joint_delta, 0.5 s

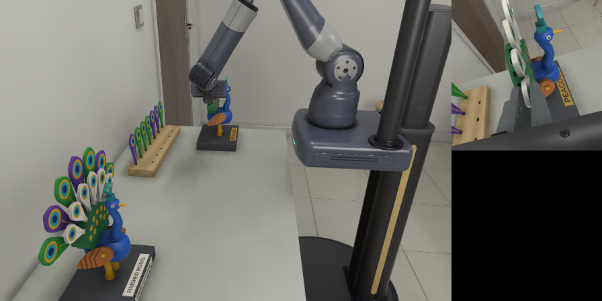R joints -7 46 102 -65 64 145, 451 -133 975, 0 -82 -57, -100 0 0, 12. Torso joints 576. Base. Camera 297 1065 1392, 8 -88 -46, -100 -9 0

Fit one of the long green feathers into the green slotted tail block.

R480484499523515488509 B500500500
